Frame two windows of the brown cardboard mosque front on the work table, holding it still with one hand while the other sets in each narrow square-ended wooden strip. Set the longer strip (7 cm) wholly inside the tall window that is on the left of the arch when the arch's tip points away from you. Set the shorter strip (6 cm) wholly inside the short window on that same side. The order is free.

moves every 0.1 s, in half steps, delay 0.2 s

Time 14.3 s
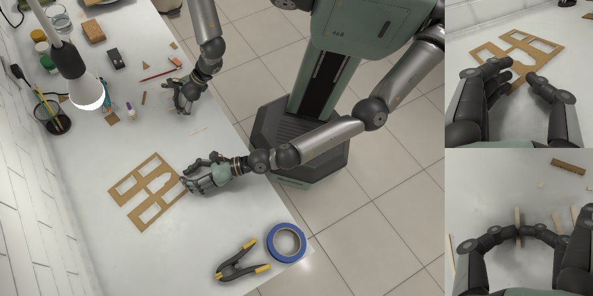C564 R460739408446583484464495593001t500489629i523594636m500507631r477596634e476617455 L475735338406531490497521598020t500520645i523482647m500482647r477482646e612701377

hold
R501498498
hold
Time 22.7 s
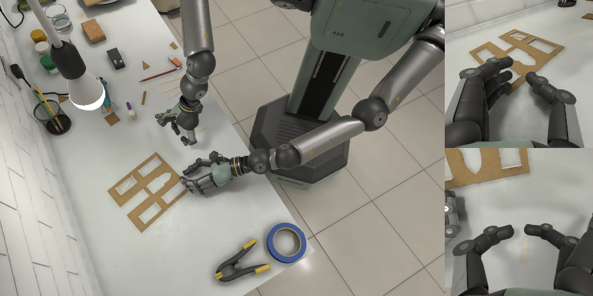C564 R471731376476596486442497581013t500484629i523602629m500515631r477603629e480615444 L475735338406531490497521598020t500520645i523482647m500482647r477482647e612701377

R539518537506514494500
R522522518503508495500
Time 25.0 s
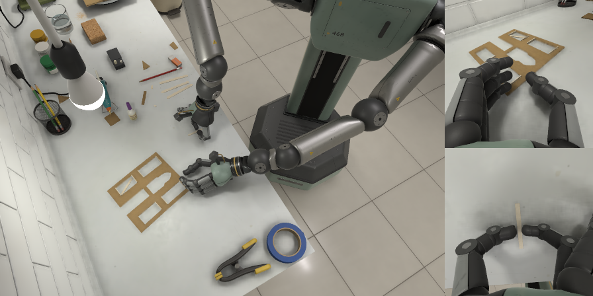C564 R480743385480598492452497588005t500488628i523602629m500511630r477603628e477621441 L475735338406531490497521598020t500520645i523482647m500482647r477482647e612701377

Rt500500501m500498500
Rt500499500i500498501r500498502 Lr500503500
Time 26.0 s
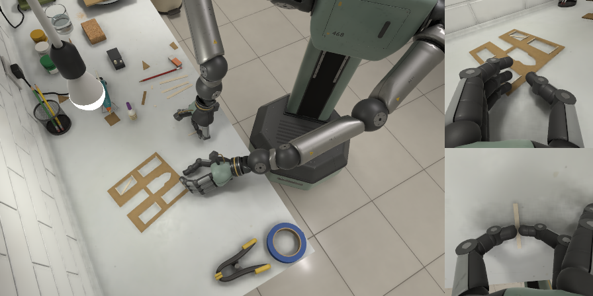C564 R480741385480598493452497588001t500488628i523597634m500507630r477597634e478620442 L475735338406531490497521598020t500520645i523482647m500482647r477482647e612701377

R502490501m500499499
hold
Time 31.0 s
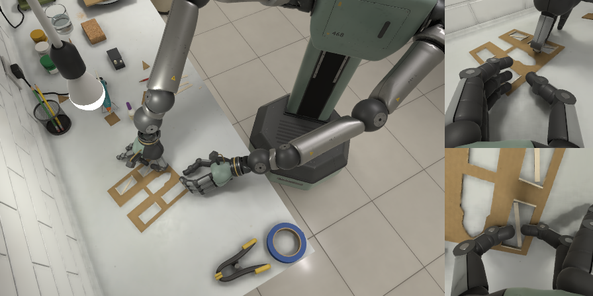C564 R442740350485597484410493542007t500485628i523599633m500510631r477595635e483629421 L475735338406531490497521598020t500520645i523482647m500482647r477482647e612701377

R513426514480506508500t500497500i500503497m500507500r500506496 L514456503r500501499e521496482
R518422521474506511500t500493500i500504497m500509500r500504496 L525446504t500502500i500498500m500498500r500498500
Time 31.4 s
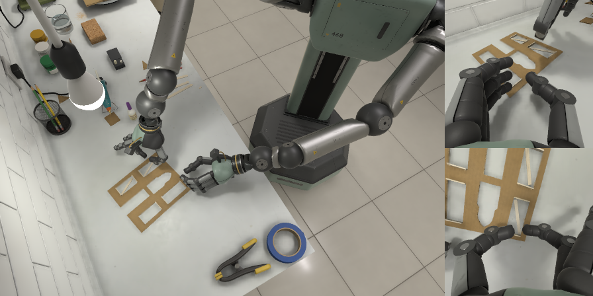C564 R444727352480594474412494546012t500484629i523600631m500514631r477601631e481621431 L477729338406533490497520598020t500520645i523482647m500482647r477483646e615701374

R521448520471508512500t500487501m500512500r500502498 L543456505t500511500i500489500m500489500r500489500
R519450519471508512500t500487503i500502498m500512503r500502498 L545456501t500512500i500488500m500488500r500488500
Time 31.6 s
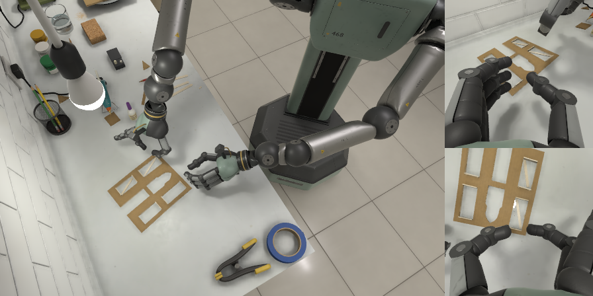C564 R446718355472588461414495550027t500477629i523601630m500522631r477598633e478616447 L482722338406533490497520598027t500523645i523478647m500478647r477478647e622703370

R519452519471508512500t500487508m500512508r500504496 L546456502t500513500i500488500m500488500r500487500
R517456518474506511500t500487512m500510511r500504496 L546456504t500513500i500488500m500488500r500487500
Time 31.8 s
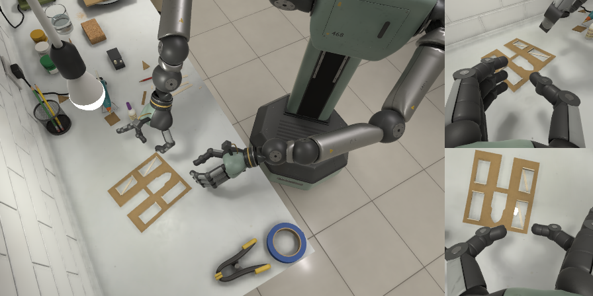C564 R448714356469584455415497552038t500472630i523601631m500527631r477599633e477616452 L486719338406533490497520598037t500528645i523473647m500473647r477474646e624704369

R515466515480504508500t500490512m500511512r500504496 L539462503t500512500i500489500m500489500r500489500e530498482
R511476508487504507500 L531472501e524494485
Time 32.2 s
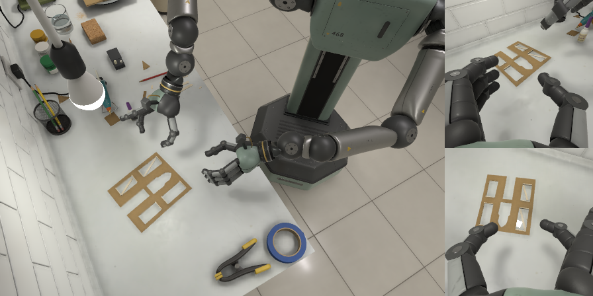C564 R451705359460571442418500557068t500457643i523601631m500543644r477598633e475618468 L495710338406533490497520598065t500542645i523459647m500459647r477459647e634705364

hold
R501498503498500499500r500504496
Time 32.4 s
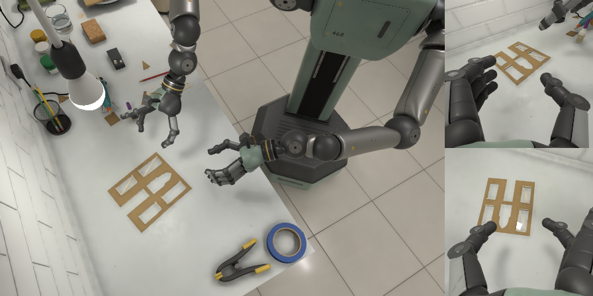C564 R451705359460571442418500557070t500455644i523601631m500544646r477598634e475618468 L496709338406533490497520598068t500544645i523458647m500458647r477458647e635705364

R503496504
hold
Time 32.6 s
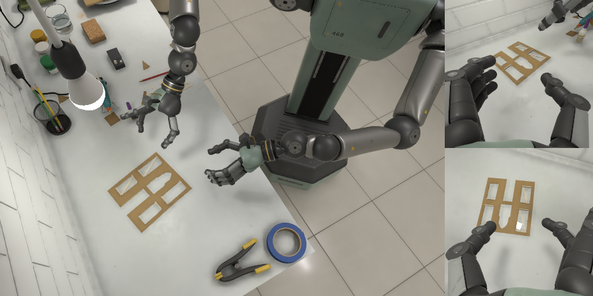C564 R451705359460571442418500557070t500455644i523601631m500543645r477597634e475618468 L496709338406533490497520598069t500544645i523458647m500458647r477458647e635705364

hold
hold
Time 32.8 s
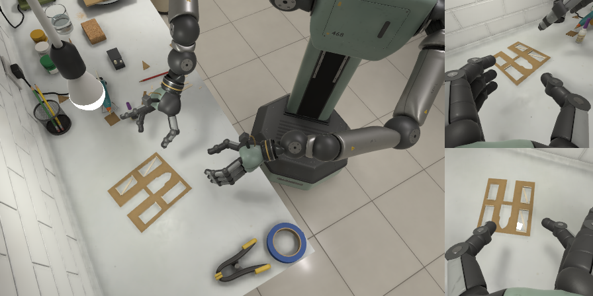C564 R451704359460571442418501557070t500456644i523601631m500543645r477597634e475618469 L496709339406532490497520598069t500544645i523458647m500458647r477458647e635705364

Rr500504497 L503498499
R503498504
hold
R504498502r500504496
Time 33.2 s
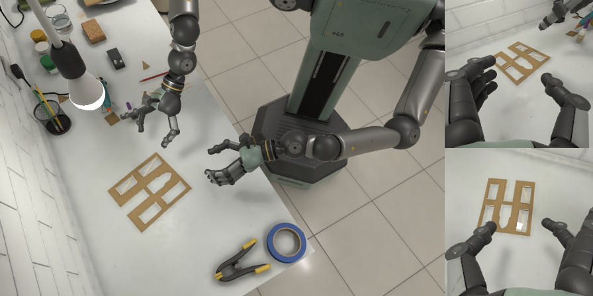C564 R451705359460571442418501557070t500456644i523601631m500543645r477598634e475618469 L496709338406532490497520598069t500544645i523458647m500458647r477458647e635705364

hold
Rr500504497
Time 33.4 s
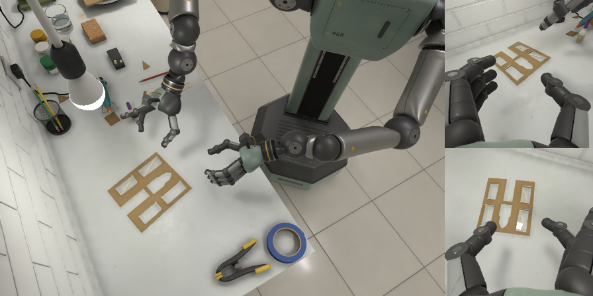C564 R451705359460571442418501557070t500456644i523601631m500543645r477599632e475618469 L496709338406532490497520598069t500544645i523458647m500458647r477458647e635705364

hold
hold
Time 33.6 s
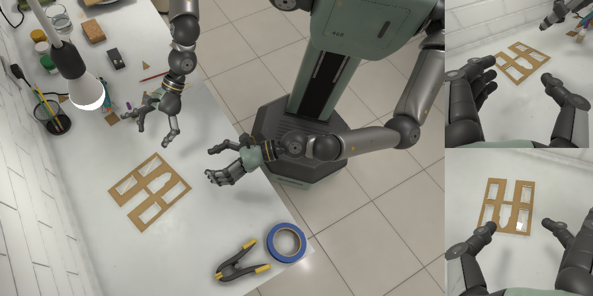C564 R451705359460571442418501557070t500456644i523601631m500543645r477599632e475618469 L496709338406533490497520598069t500544645i523458647m500458647r477458647e635705364

hold
hold
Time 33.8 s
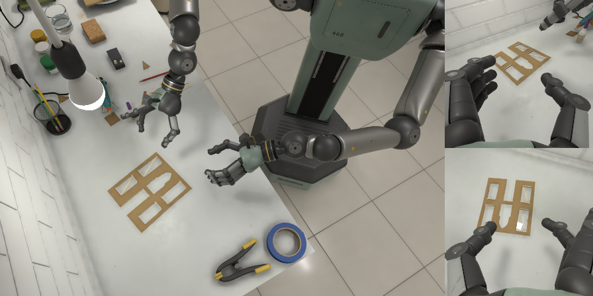C564 R451705359460571442418501557070t500456644i523601631m500543645r477601631e475618469 L496709338406533490497520598069t500544645i523458647m500458647r477458647e635705364

hold
hold
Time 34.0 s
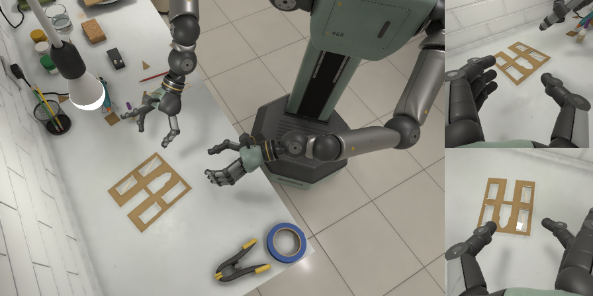C564 R451705359460571442418501557070t500456644i523601631m500543645r477603629e475618469 L496709338406533490497520598069t500544645i523458647m500458647r477458647e635705364

hold
hold
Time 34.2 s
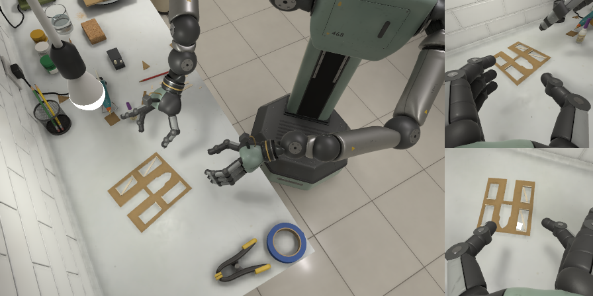C564 R451705359460571442418501557070t500456644i523601631m500543645r477603629e475618469 L496709338406533490497520598069t500544645i523458647m500458647r477458647e635705364

hold
hold
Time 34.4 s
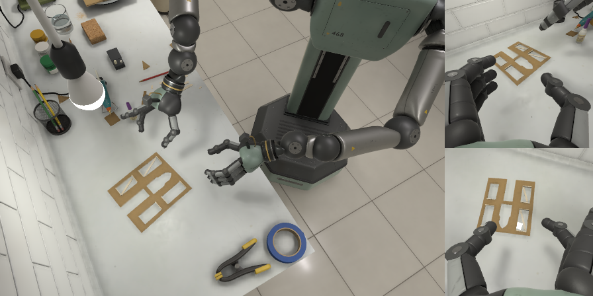C564 R451705359460571442418501557070t500456644i523601631m500543645r477603629e475618469 L496709338406533490497520598069t500544645i523458647m500458647r477458647e635705364

hold
hold
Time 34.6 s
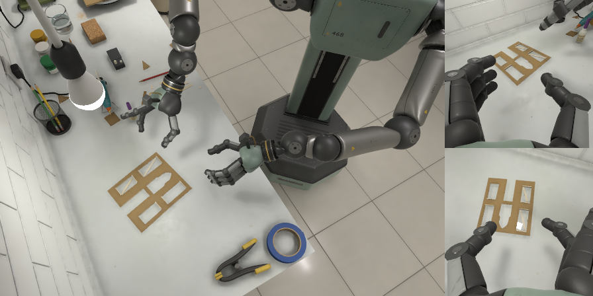C564 R451705359460571442418501557070t500456644i523601631m500543645r477603629e475618469 L496709338406533490497520598069t500544645i523458647m500458647r477458647e635705364

done
